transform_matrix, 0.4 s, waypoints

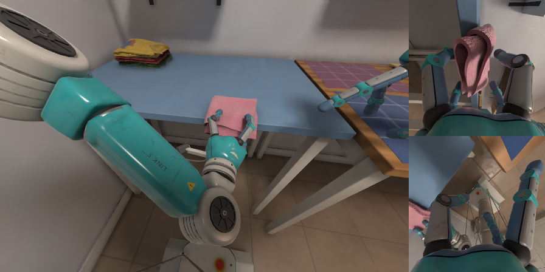R 370 -249 892, 1 1 -100, -100 2 -1, 41, tips 0 -27 123, 92 0 112, 0 27 123, -96 0 108. L 422 -16 798, 99 -14 -4, 13 70 71, 80, tips 0 47 123, 47 0 123, 0 -47 123, -47 0 123. Base. Head 9 46. Camera 156 12 1031, 69 10 -72, 15 -99 0
right matrix: -0.015 -1.000 0.007 0.370 -1.000 0.015 0.008 -0.249 -0.008 -0.007 -1.000 0.892; gripper: 0.041; thumb: 0.000 -0.027 0.123; index: 0.092 0.000 0.112; middle: 0.000 0.027 0.123; ring: -0.096 0.000 0.108
left matrix: 0.072 0.131 0.989 0.422 0.704 0.696 -0.144 -0.016 -0.707 0.706 -0.043 0.798; gripper: 0.080; thumb: 0.000 0.047 0.123; index: 0.047 0.000 0.123; middle: 0.000 -0.047 0.123; ring: -0.047 0.000 0.123
base: 0.000 0.000 0.000
head: 0.151 0.801

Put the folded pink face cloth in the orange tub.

right index: 0.096 0.000 0.108
left matrix: 0.022 0.095 0.995 0.421 0.706 0.704 -0.083 -0.018 -0.708 0.704 -0.052 0.799; gripper: 0.078; thumb: 0.000 0.044 0.123; index: 0.044 0.000 0.123; middle: 0.000 -0.044 0.123; ring: -0.044 0.000 0.123
